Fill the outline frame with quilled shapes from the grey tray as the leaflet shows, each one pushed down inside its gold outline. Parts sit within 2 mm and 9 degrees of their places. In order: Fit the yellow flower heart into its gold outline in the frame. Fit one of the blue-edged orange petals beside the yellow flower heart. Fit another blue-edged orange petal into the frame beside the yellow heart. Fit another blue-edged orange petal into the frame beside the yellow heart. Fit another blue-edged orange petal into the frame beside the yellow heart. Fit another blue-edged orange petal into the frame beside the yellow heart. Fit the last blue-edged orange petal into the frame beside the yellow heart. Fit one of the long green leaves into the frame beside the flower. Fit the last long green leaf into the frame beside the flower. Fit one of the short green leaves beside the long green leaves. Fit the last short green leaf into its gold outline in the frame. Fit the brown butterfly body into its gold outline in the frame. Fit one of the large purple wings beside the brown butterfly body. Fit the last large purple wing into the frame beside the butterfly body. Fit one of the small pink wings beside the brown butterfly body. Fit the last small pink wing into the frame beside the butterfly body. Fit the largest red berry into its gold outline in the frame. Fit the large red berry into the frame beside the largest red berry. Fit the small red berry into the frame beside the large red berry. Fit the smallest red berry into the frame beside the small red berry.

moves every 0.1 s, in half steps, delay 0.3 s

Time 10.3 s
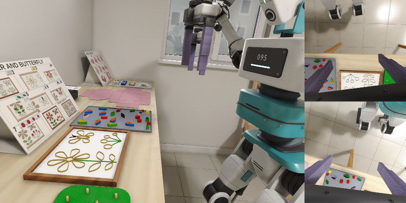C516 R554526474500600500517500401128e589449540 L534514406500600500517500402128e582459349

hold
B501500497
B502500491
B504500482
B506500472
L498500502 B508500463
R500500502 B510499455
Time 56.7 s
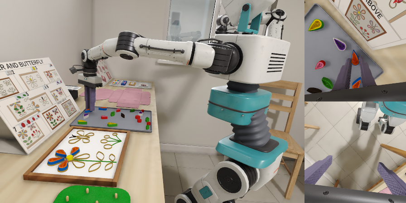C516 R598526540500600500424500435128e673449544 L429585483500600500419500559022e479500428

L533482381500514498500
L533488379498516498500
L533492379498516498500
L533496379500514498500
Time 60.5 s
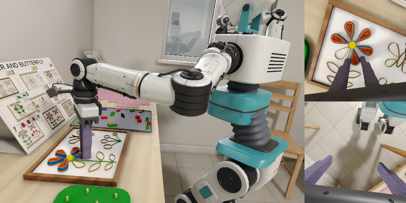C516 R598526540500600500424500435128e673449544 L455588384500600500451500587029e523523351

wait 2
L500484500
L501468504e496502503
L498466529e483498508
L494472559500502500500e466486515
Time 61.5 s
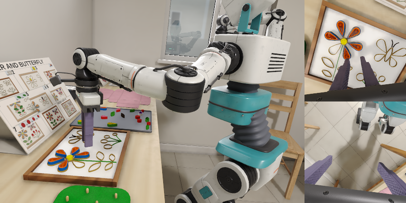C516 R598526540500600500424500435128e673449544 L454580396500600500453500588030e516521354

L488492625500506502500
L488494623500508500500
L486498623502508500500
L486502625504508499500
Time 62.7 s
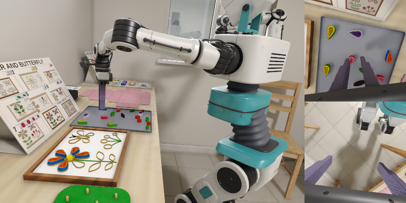C516 R598526540500600500424500435128e673449544 L446579478501600499469501595030e480494414

L492524562
L495522537502502502500
L496512517502502502500
hold
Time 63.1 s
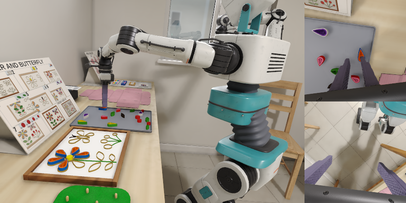C516 R598526540500600500424500435128e673449544 L444584498501600499473501596030e481499436

hold
hold
hold
L498512498
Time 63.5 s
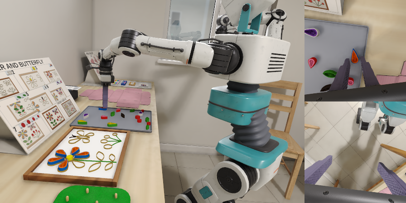C516 R598526540500600500424500435128e673449544 L444586500500600500473500596030e481500438

L498522498500498500490
hold
L500504500
hold
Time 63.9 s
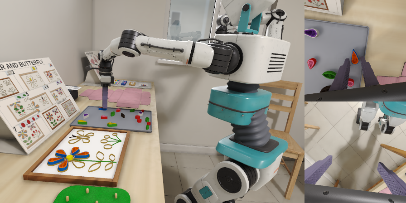C516 R598526540500600500424500435128e673449544 L444588500500600500473500596030e481501438

hold
hold
L500486500
L501470496
L502466471500504500500
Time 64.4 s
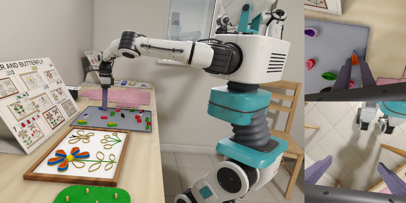C516 R598526540500600500424500435128e673449544 L444589500500600500473500596022e481501438

L505470443500508500500
L507474412500514500500
L510476390500520498500
L511482380498522498500
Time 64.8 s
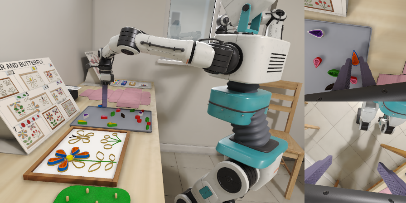C516 R598526540500600500424500435128e673449544 L444582494500600500476499597022e480497430

L510488378498522498500
L511492380500522498500e523510386
L512494377500522498500e534516387
L512496377498522500500
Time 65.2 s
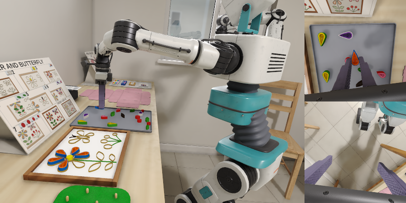C516 R598526540500600500424500435128e673449544 L446578468500600500491500600022e481496403

L512498377498522500500
L510498378498522498500
L510500378498522498500
L510502378498522498500
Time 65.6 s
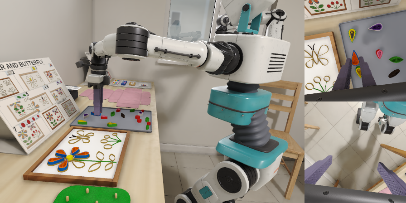C516 R598526540500600500424500435128e673449544 L449577442499600501508499600022e490502378

L510504378498522498500
L510506378498522498500e568550447
L510506376498522500500e569548455
L510508378498522500500e564536463
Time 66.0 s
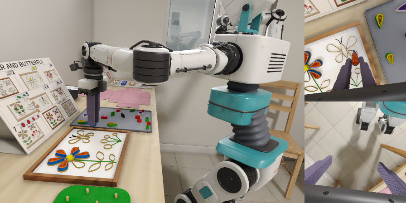C516 R598526540500600500424500435128e673449544 L451577415500600501525499597022e505514361

L511512380498520498495e559526470
L508516392498520498500
L506516410498518500500
L506516435498514500500
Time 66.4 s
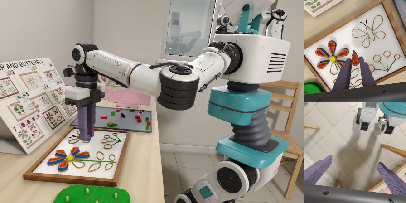C516 R598526540500600500424500435128e673449544 L454579388500600501541499591022e519523352

L503514459498508500500
L501508480498504500500
hold
hold
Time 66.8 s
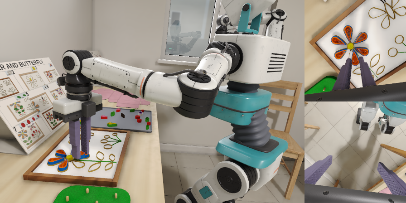C516 R598526540500600500424500435128e673449544 L455583373500600501551499586022e526523349

hold
L500508500500496500500
L500516500500494500500e502510502
L500516500
L498514500
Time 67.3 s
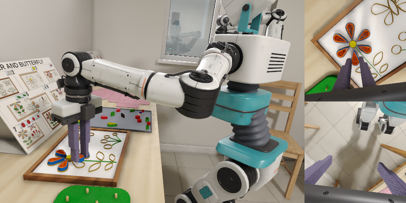C516 R598526540500600500424500435128e673449544 L455583372500600500551500586022e526523349

L500514500
L500512500
L500508500
L500504500
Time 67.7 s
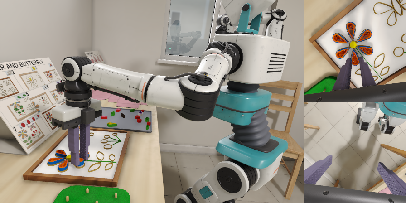C516 R598526540500600500424500435128e673449544 L455587372500600500549500587022e526525349

hold
hold
L500504500500500500510
L500504500500500500508
hold
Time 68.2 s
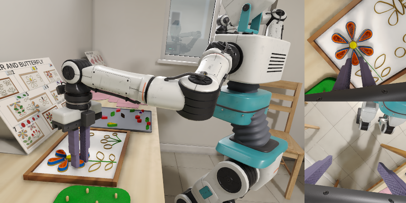C516 R598526540500600500424500435128e673449544 L455587372500600500549500587022e526525349

hold
hold
hold
hold
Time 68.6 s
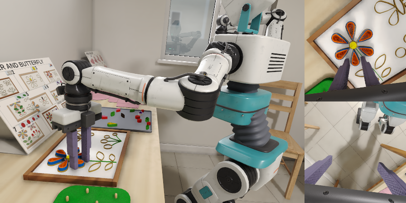C516 R598526540500600500424500435128e673449544 L455588372500600500549500587029e526525349

hold
L500484500
L501468504500500500497
L502466528500506500500
L501472556500514500500e479498509
L501476587500524500500e468494514
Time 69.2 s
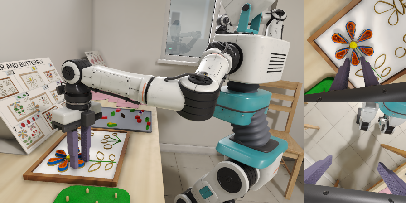C516 R598526540500600500424500435128e673449544 L455586372500600500549500587030e526524349

L502480609500530500500e454484520
L503484617500534498500e449478523
L503488617500534500500e440474532
L503492619502534500500e436468539
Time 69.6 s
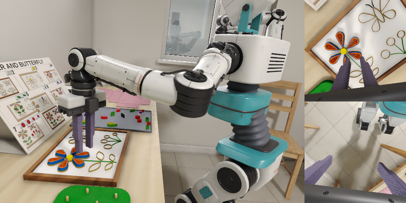C516 R598526540500600500424500435128e673449544 L455579387500600500560500580027e519522352

L503496619502534500500e437462543
L503498617502534500500e436458551
L503500617502534500500
L501502619502536500500
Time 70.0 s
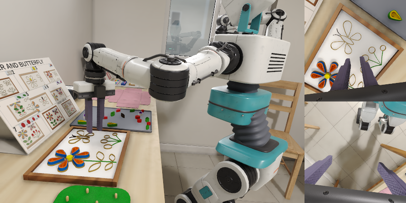C516 R598526540500600500424500435128e673449544 L456577413500600499579501561027e505514360

L501504619502536500500
L501506619502534500500
L501510619502534500500
L501514619502534500500
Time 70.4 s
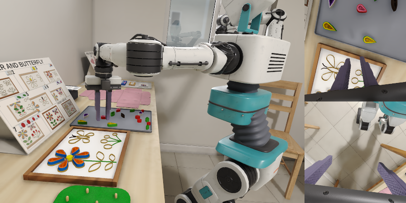C516 R598526540500600500424500435128e673449544 L457577440500600499593500538027e491503377

L501516615504534499500e469474603
L501520603504532501500
L501524585502528502500
L500524559502522500500
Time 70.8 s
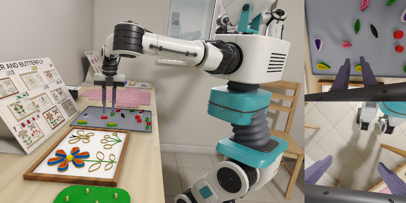C516 R598526540500600500424500435128e673449544 L458580466501600499599500512027e481496400

L499520536502514500500
L498512516502506502500
L499504504502502502500
hold
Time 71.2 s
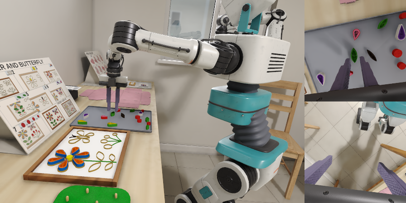C516 R598526540500600500424500435128e673449544 L458585482501600499600499493027e479496414

hold
hold
hold
L500510498
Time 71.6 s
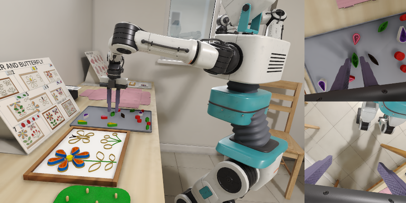C516 R598526540500600500424500435128e673449544 L458586483500600500600500491027e479497414

L500520498500500500490
L500516498
hold
hold
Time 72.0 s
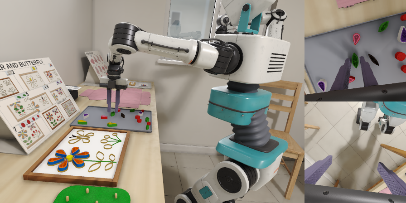C516 R598526540500600500424500435128e673449544 L458588483500600500600500491027e479497414

hold
hold
L498486500
L499470496
L503464473500498500500
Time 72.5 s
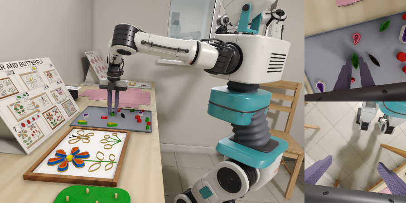C516 R598526540500600500424500435128e673449544 L458589483500600500600500491019e479498415

L505466447500494500500
L507472416500488500500
L509478396500484500500
L511482386498482498500
